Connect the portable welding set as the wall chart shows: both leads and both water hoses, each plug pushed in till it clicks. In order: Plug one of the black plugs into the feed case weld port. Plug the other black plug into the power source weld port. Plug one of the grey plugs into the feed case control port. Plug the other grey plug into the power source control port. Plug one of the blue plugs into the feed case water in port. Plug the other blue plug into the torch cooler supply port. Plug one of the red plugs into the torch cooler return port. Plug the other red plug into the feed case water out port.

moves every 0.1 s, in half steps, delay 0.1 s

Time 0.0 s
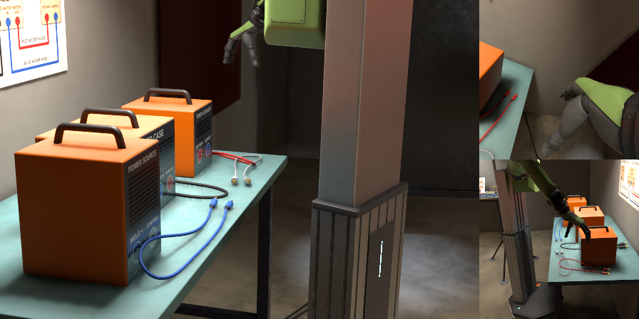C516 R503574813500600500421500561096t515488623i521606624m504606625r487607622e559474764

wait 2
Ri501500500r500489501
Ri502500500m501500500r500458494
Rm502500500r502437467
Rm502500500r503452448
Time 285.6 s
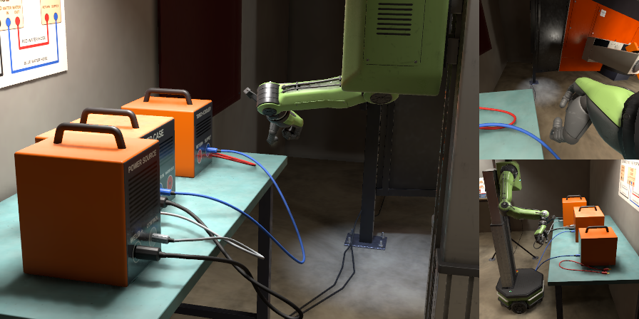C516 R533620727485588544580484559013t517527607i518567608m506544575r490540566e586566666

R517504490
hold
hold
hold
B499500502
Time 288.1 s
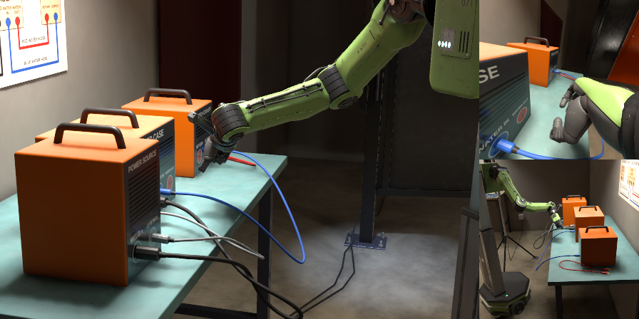C516 R477621656458588524523484596013t517527607i518567608m506544575r490540566e556567648

B462496587
B462496588
B462497585
B463497583
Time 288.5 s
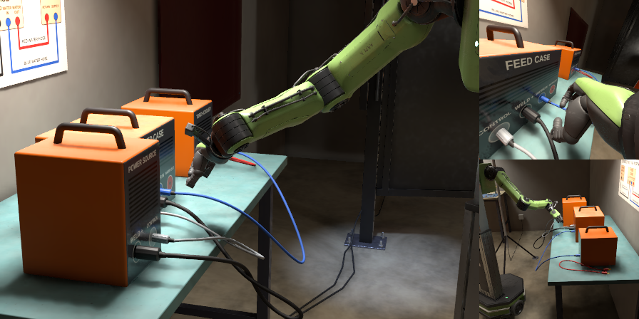C516 R471621628454588514500484599013t517527607i518567608m506544575r490540566e551567639

B463497584
B464497583
B465497579
B466497577
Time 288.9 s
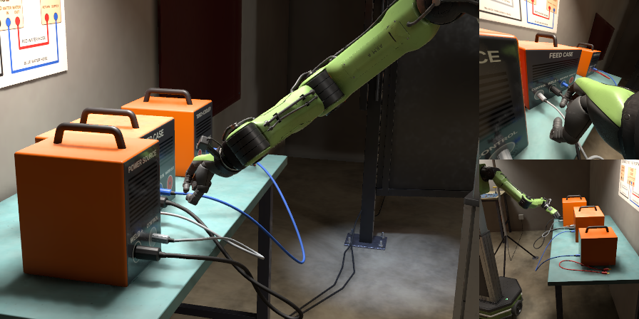C516 R473620595452588501473484595013t517527607i518567608m506544575r490540566e546567626

B468497574
B470497569
B471497565
B473498560
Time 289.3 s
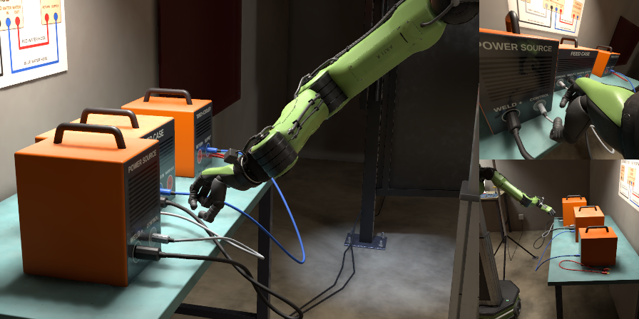C516 R480620572453588491455484588013t517527607i518567608m506544575r490540566e545567618

B475498555
B477498552
R500500500 B479498548
B482498541
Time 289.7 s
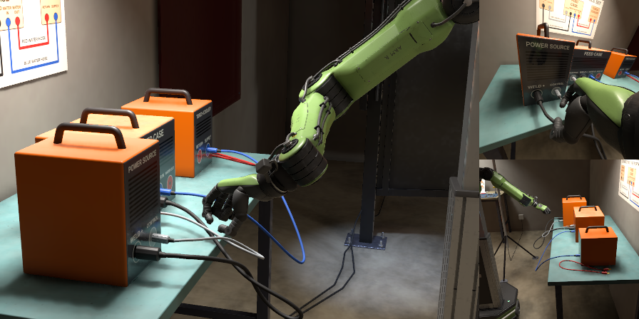C516 R489621553455588483441484579013t517527607i518567608m506544575r490540566e546567610

B485498535
R500502500 B487499529
B490499523
B492499518
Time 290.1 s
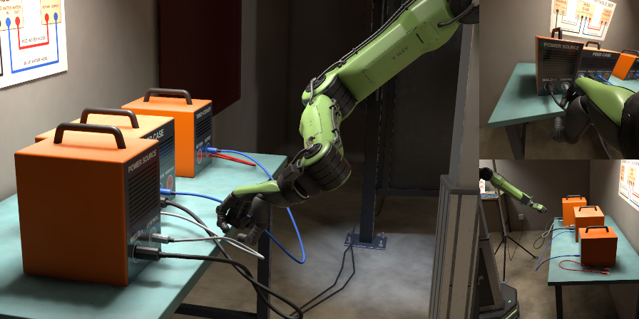C516 R497620543457588479433484572013t517527607i518567608m506544575r490540566e547567605

R500500500 B495499513
R500500500 B497499507
B496499499
B487499488
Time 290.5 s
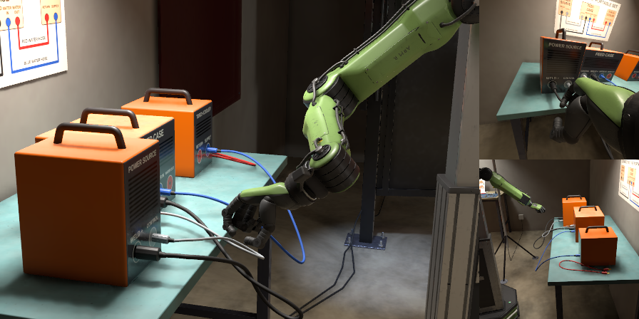C516 R500621540457588477430484570013t517527607i518567608m506544575r490540566e547566604

R500500502 B475499474
R499498508 B464501456
R499498514 B454502441
B445503432
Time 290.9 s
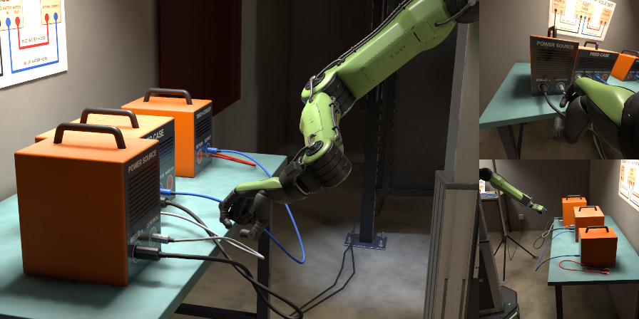C516 R496621556456588480434484573013t517527607i518567608m506544575r490540566e547566618

B439504427
R502498502500502500500 B435505421
B432506420
B431507420
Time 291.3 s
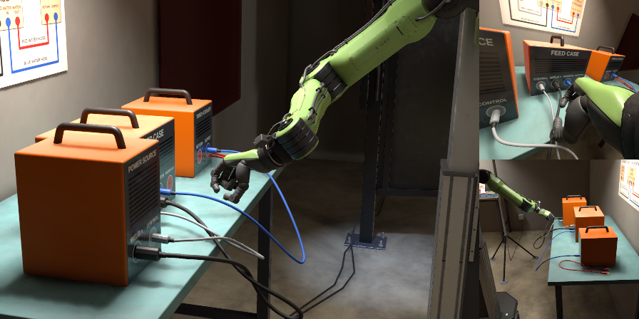C516 R490621612453588488449484584013t517527607i518567608m506544575r490540566e552566663

B432507424
B436506431
B442505439
R501498493 B450505448
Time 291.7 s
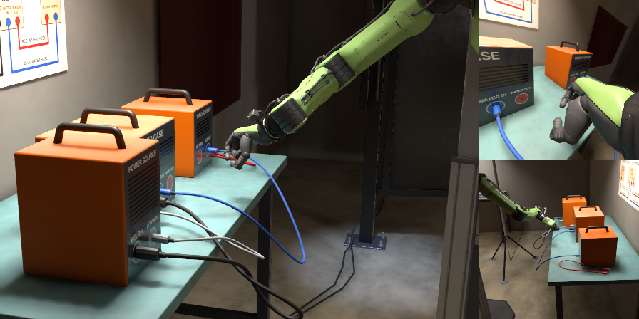C516 R498621684452588500471484594013t517527607i518567608m506544575r490540566e572567722

B459504459
B470503472
R497498495 B481502485
R498498492500498500500 B493502494
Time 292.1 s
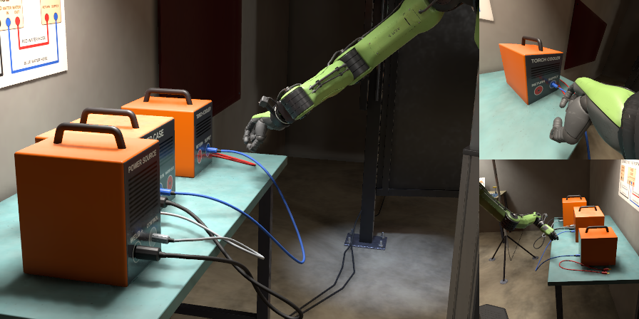C516 R507621716452588505482484597013t517527607i518567608m506544575r490540566e583567741

B505502492
B516502479
R497502499 B525501460
R498502501500502500500 B534500443
